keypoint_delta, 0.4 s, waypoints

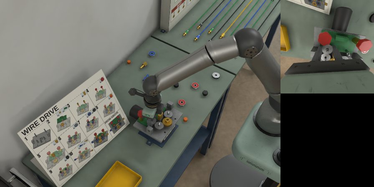R 37 1136 776, 0 100 0, 35 0 94, 36. Base. Camera 1249, -1 78 63, 100 1 0

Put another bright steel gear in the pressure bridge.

R500505500513501534487501466 B500500500
